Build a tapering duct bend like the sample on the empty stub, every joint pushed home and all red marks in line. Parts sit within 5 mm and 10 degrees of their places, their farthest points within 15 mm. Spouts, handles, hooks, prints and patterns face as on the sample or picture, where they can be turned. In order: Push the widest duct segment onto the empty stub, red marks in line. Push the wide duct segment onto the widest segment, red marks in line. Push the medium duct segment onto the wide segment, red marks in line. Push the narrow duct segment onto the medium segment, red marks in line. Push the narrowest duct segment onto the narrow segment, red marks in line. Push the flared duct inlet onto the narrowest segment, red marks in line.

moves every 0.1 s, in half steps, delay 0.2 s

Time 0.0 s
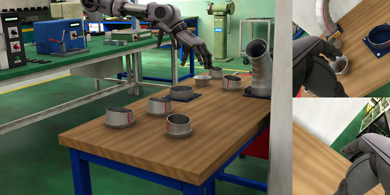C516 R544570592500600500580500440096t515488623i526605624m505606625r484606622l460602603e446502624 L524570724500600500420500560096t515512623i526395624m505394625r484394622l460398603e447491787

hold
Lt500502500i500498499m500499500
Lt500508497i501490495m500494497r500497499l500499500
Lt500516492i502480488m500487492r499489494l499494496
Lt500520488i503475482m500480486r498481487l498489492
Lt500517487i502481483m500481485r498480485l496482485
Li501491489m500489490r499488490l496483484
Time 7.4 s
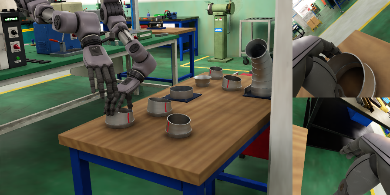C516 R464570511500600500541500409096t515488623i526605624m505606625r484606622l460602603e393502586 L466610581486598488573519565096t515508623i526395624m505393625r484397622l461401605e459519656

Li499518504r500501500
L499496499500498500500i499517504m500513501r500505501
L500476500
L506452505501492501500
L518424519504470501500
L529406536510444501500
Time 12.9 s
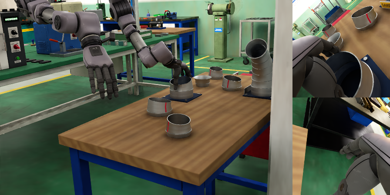C516 R464570511500600500541500409096t515488623i526605624m505606625r484606622l460602603e393502586 L536605662510598517439520423096t514510623i526392622m505390624r484395621l461400605e468518683

L498474496t500503499i500496497m500495497r500495499l499495497
L495456490t500511496i501492494m500492496r499492496l498491495
L491454483499500501500t501514494i501489492m500491494r499491495l497486491
L485462469497500503500t501510495r499492495
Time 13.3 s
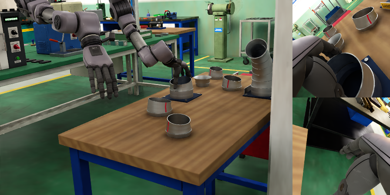C516 R464570511500600500541500409096t515488623i526605624m505606625r484606622l460602603e393502586 L536602662510598518439520424096t514512623i527389622m505387622r484392621l461401605e467517685

L468474440495500506500i500498498m500498498l499495496
L455486414492498506500i500501500m500501500l499498498
L447494393489496509500i500502502m500502502l500499499
L445500383489496512500i500502502
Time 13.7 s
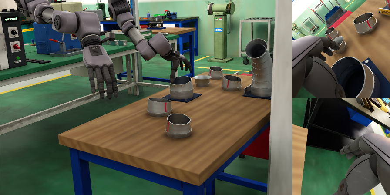C516 R464570511500600500541500409096t515488623i526605624m505606625r484606622l460602603e393502586 L531594653507599515438516423096t515524617i528380615m505380617r483382615l458389597e464518682

L447506381488496513500i500503502
L445510383486496515500m500501500
L448514386484496520500
L457516397482496522500
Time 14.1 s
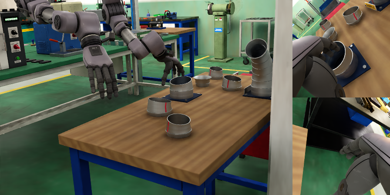C516 R464570511500600500541500409096t515488623i526605624m505606625r484606622l460602603e393502586 L520595629499600507440505420096t515523617i527383617m505382619r483382615l458388596e458520664

L469518419484496520500
L477518448486496517500
L489512476
hold
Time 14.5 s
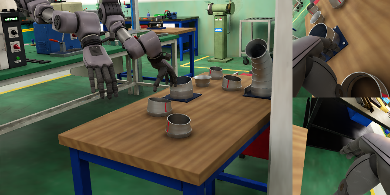C516 R464570511500600500541500409096t515488623i526605624m505606625r484606622l460602603e393502586 L512598610487599497442489419096t515524617i527383617m505382619r483382615l458388596e458519653

hold
hold
L494526500497494500500t500498500i500501501m500502501r500502501l500502501
L490548499497490500500t500494502i499504503m500505503r501505504l501505504
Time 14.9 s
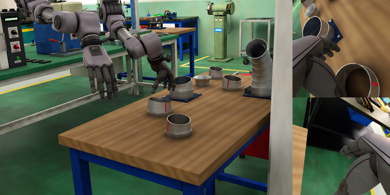C516 R464570511500600500541500409096t515488623i526605624m505606625r484606622l460602603e393502586 L510599607482598493444484419096t515524617i527383617m505382619r483382615l458388596e459519651

L487556499t500492504i499508505m500508505r501509505l502507505
L490548496500496500500t500490506i499510506m500510506r501510505l502509506
L494530497t500493504i499506503m500505503r501506503l501504503
Lt500498501i499505503m500505502r500504502l501503502
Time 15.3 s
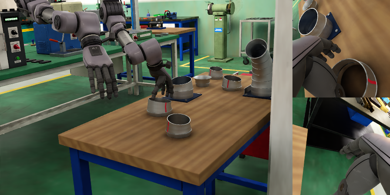C516 R464570511500600500541500409096t515488623i526605624m505606625r484606622l460602603e393502586 L509608607483598491447483417096t515517620i527389622m505389623r483389619l459394600e460518647

L500502500t499500500
Lt500499500m500500499
Lt500491502i500504501m500502500
Lt500499500i500499500m500501500l500501501
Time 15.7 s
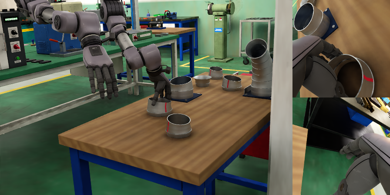C516 R464570511500600500541500409096t515488623i526605624m505606625r484606622l460602603e393502586 L508611606483598491448483416096t515513623i526396625m505395626r484394622l460398603e461518645

Lt500501500i500499500
Lm500499500l500501500
hold
Li500499499m500504500r500503500
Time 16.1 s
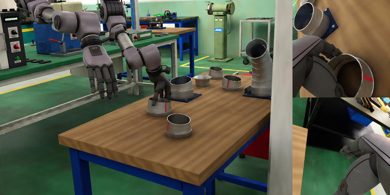C516 R464570511500600500541500409096t515488623i526605624m505606625r484606622l460602603e393502586 L508611606483598491448483416096t515511623i526395625m505396625r484395622l461399604e461517645

Lt500501500m500505500r500505500l500501501
Li500498499m500505500l501503501
Lt500492502i500501500m500501500l500499500
Lt500477505i499509503m500504501r500501500
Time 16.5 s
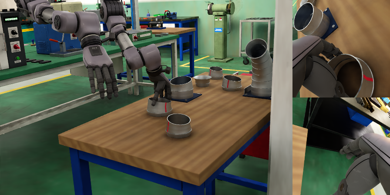C516 R464570511500600500541500409096t515488623i526605624m505606625r484606622l460602603e393502586 L508611606483598491448483416096t515513623i526395624m505398625r484399622l461403606e461518645

Lt501464505i499516504m500508501
Lt501465503i499515503m500513501
Lt502465502i499520504m500519500r500506501l500501501
Lt502467502i499520504l501503502
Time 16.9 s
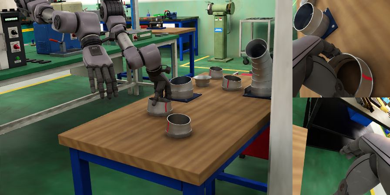C516 R464570511500600500541500409096t515488623i526605624m505606625r484606622l460602603e393502586 L508610606483598491448483416094t514505625i526397625m505395625r484399622l461402605e461517645

Li499519504
L499494501499502499500i499519504
L500482503499504499500
L502470507500516497500
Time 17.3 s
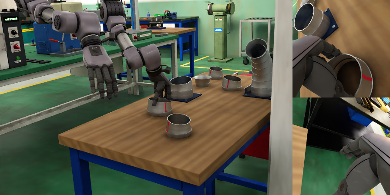C516 R464570511500600500541500409096t515488623i526605624m505606625r484606622l460602603e393502586 L508610606483598491448484416093t515506625i526397625m505397625r485401622l462405607e460518646

L506458511500534494500
L506452522500552492500
L508442535502566489500
L513438542507572490500
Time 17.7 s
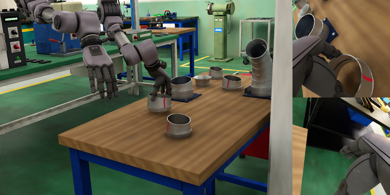C516 R464570511500600500541500409096t515488623i526605624m505606625r484606622l460602603e393502586 L508603609485599494430486430093t515506625i526398626m505398625r485402622l462405607e455520655

L516442545510574493500
L520450546511574494500
L521452550511576494500
L520460552511574497500
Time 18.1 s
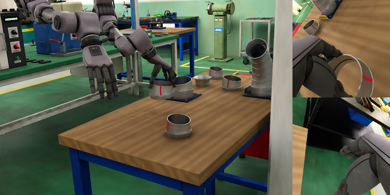C516 R464570511500600500541500409096t515488623i526605624m505606625r484606622l460602603e393502586 L512592619492599507404493474093t515507625i526398626m505398625r485402622l462405607e448520675

L520464555511574500500
L523470557513574501500
L524472559511574502500
L527478559511574502500
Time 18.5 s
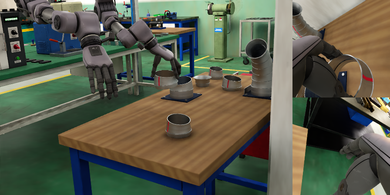C516 R464570511500600500541500409096t515488623i526605624m505606625r484606622l460602603e393502586 L515586629498599516402495520093t515507625i526398626m505398625r485402622l462405607e448517690

L527482559510574504500
L530488561510574504500
L530492561510574504500i499518503m500515500r500503500
L530498561513576504500
